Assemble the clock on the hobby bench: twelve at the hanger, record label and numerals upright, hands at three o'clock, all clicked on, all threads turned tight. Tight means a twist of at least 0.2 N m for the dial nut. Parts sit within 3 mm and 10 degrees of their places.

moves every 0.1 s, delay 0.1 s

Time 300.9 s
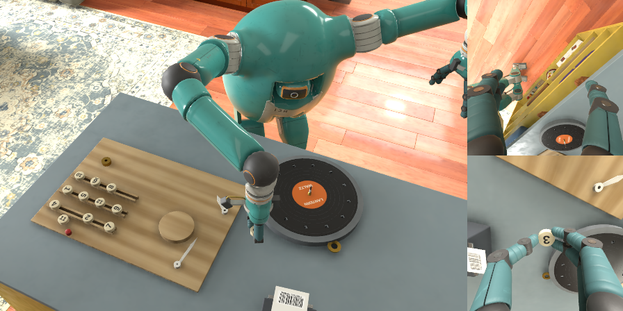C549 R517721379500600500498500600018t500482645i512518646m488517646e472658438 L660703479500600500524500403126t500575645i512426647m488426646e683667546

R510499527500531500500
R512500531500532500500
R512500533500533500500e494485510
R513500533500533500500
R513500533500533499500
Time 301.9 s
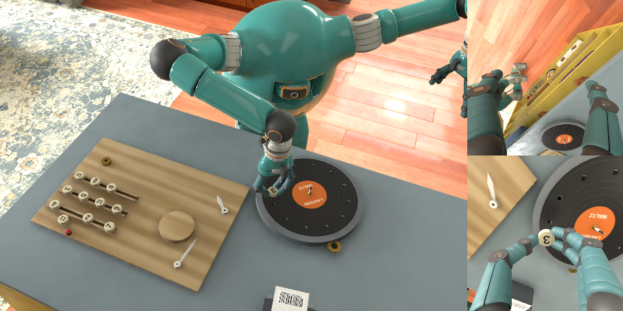C549 R528723410500600499591500541018t500482645i512518646m488517646e465648446 L660703479500600500524500403126t500575645i512426647m488426646e683667546

R501518503501508500500
R500518501
R500516500
R500513500
R500509500
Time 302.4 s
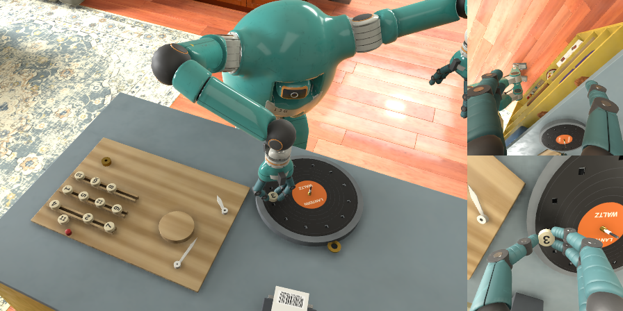C549 R529732411500600500595500532018t500482645i512518646m488517646e466650444 L660703479500600500524500403126t500575645i512426647m488426646e683667546

R500505500
hold
hold
Rt500508498i500492497m500492497
hold
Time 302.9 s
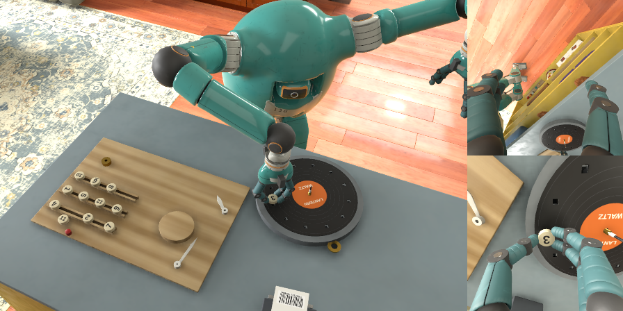C549 R529734411500600500595500532018t500482645i512518646m488517646e467651443 L660703479500600500524500403126t500575645i512426647m488426646e683667547

R500500500500501499500
R501501499501502498500
R502503498502502498500
R502505498
R501506500501500499500
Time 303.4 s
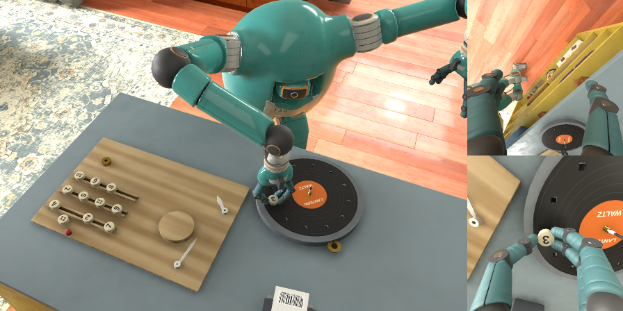C549 R529735410502600502596498530018t500482646i512517646m488517646e466651443 L660703479500600500524500403126t500575645i512426647m488426646e683667547

R500505500
R500505500
R500504500
R500504500
hold
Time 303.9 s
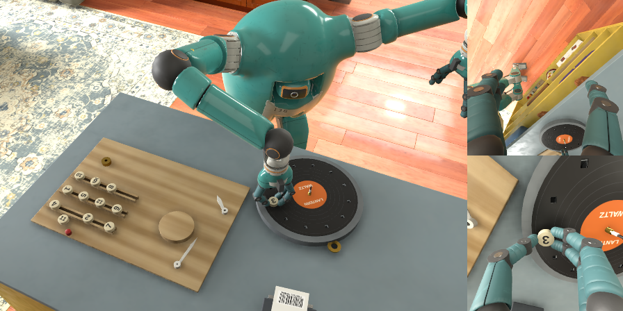C549 R530736410503600502595497530018t500482646i512517646m488516646e466652442 L660703480500600500524500403126t500575645i512426647m488426646e683667547

hold
Rt500510496m500494498
hold
Rt500508498i500495499m500496499
Rt500502499i500498499m500498499
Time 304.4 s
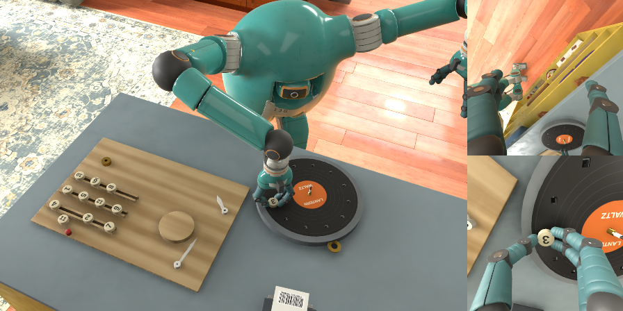C549 R529737410503600502595497530018t500482645i512517646m488516646e466653442 L660703480500600500524500403126t500575645i512426647m488426646e683667547

Rt500499500i500501500m500501500
Rt500498500i500502500m500502500
Rt500497500i500503500m500503500
Rt500497500i500503500m500503500
Rt500497500
Rm500502500
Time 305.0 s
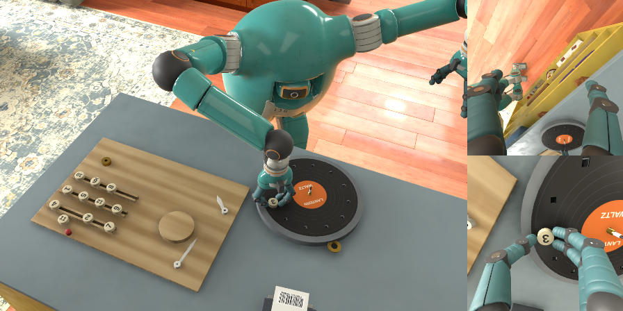C549 R530737410503600502595497530025t500478646i512520646m488520646e466653442 L660703479500600500524500403126t500575645i512426647m488426646e683667547

Ri500501500
R500494501498500503500m500502501
R499489501497500505500i500501501
R495489499497500505500
R490493497498500505500i500501500
R489498497499500505500
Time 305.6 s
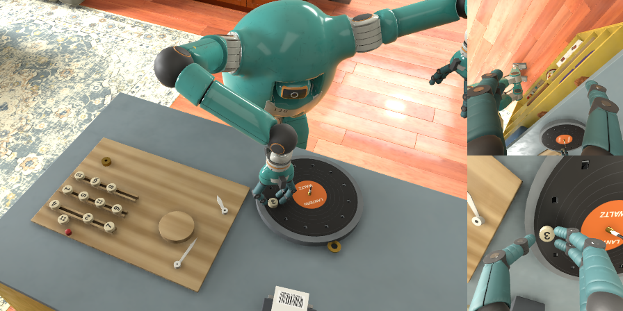C549 R529734410497600499595503530029t500476646i512522647m488523647e468650443 L660703480500600500524500403126t500575645i512426647m488426646e683667547

R492502497499500504500
R494509500
R496514502
R496516503
R494518503e503503498
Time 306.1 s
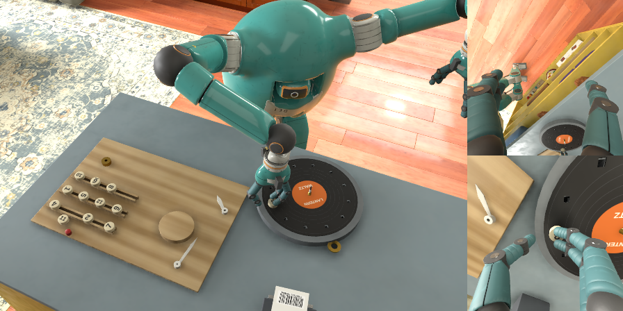C549 R525735409493600497595508530028t500476646i512521645m488521646e467650443 L660703480500600500524500403126t500575645i512426647m488426646e683666547

R494518502i500504503m500504503
Rm500505503
Ri500506504m500506504
Ri500507505m500507504
R493515502i500508505m500508504
R497508501i500509505m500509505
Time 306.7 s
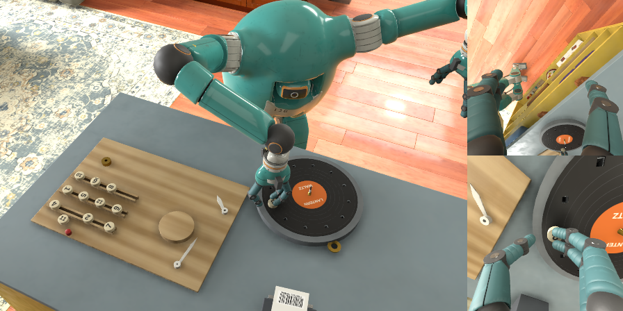C549 R526735410495600496595506530026t500476646i512519644m488519644e467650444 L660703480500600500524500403126t500575645i512426647m488426646e683667546

R500500500i500509505m500509504
R502494501i500509504m500509504
R501489501
R494481502499497501500i500502500m500501500e488499505
R483476503500493500500i500496498m500496498e476502509
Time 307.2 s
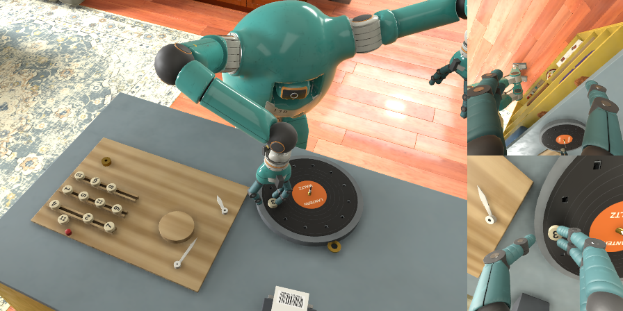C549 R526732410492600498595508530034t500476646i512528649m488528649e468649444 L660703479500600500524500403126t500575645i512426647m488426646e683667546

R465484505500491499500m500495498
R450494507501489499500i500496498m500496498
R441499509501488499500e445520527
R437500510501488499500
R436501511501489500500
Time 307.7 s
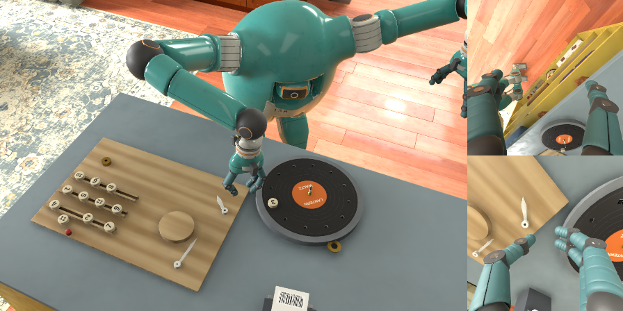C549 R505725413494600496589507546030t500476646i512523647m488523647e446654454 L660703479500600500524500403126t500575645i512426647m488426646e683667546

R436500511501489500500
R436500510501488500500
R436501510501488500500
R436501510501489500500
R436500510501489500500
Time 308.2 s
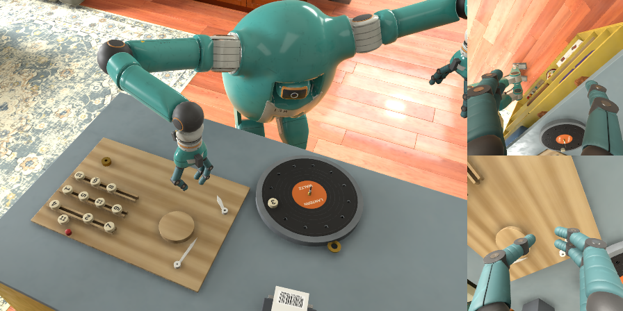C549 R471726418497600497577505564029t500476646i512523647m488523647e423668476 L660703479500600500524500403126t500575645i512426647m488426646e683667546

R436500510501488500500
R437500510501488500500
R437500510501488500500
R436500510501488500500e494513524
R436500510501488500500e496510518
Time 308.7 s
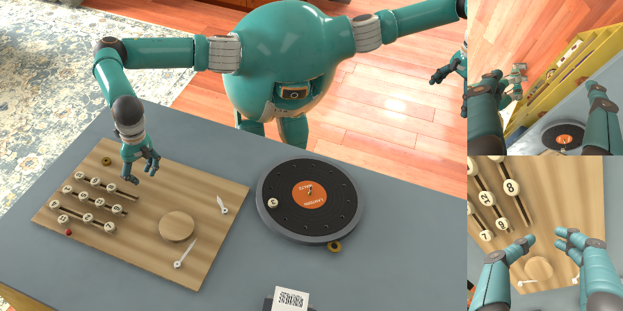C549 R436726424499600498562502579029t500476646i512523647m488523647e414678495 L660703480500600500524500403126t500575645i512426647m488426646e683667546

R439501510501488500500e498501515
R446503509501488500500
R456506507501489500500
R472512503501491501500
R486518501500494501500
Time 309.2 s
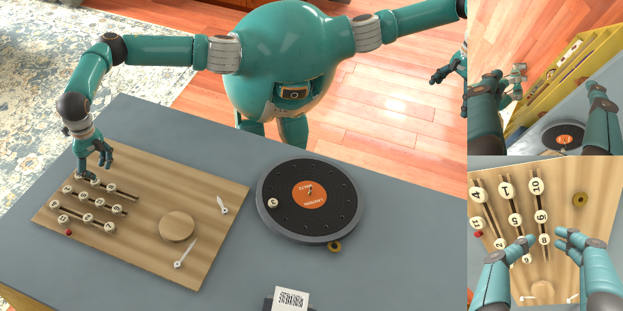C549 R406727429501600500544500590029t500476646i512523647m488523647e413680503 L660703480500600500524500403126t500575645i512426647m488426646e683667546

R496515500
R499510501
R500505500
hold
hold
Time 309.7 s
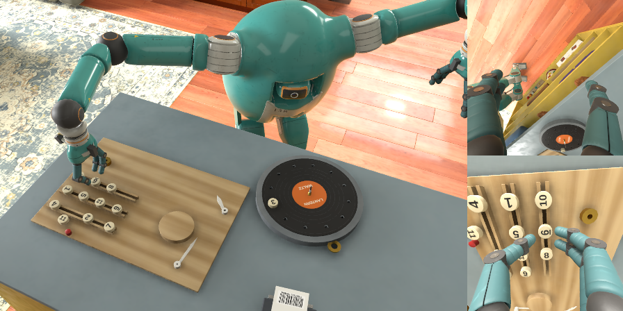C549 R402734429501600500539500592029t500476646i512523647m488523647e413680503 L660703479500600500524500403126t500575645i512426647m488426646e683667546

hold
R500504500
R500509500
R500512500e499504498
R500512500501500500500
R500509499
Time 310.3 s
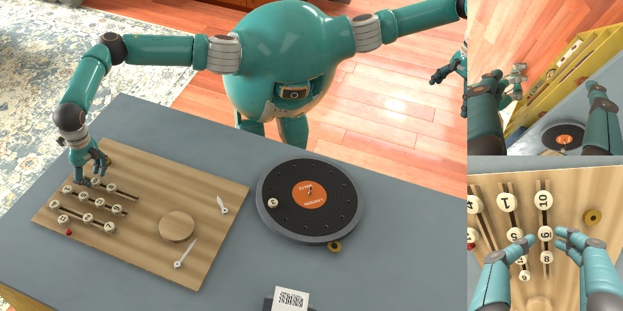C549 R402737429500600500539500592029t500476646i512523647m488523647e413681503 L660703479500600500524500403126t500575645i512426647m488426646e683667546

R500506500
hold
hold
hold
R500501500t500506500i500495500m500495500
hold
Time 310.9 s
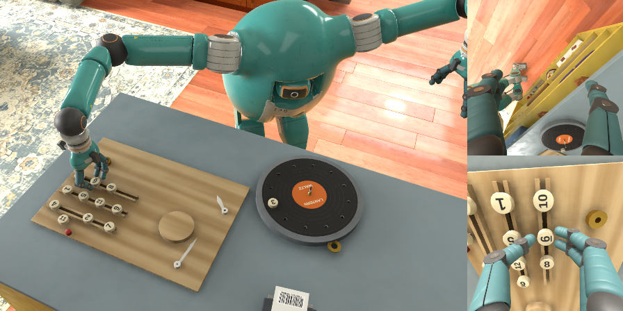C549 R402739429500600500539499592029t500476646i512523647m488522647e413681503 L660703479500600500524500403126t500575645i512426647m488426646e683666547

R500501500t500506500i500495500m500495500
Rt500501500i500495500m500495500
Rt500504498i500498499m500498499
R500500500t500508497i500496498m500496498
R500495500t500512495i500493497m500493497
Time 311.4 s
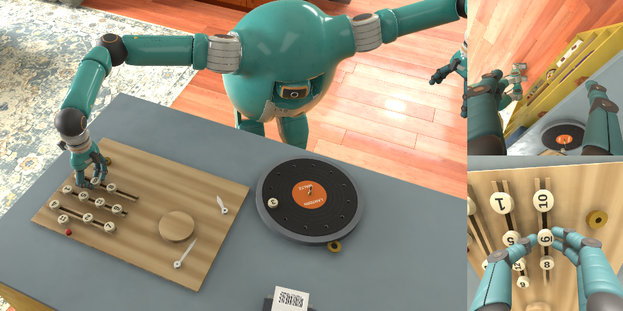C549 R402740429500600500539499592020t500481646i512518647m488517647e413681503 L660703479500600500524500403126t500575645i512426647m488426646e683666547

R500487500
R501475500t500511496
R504468500500499500500i500492498m500492498e501498499
R516474499500496500500e500502498
R529486498500494500500
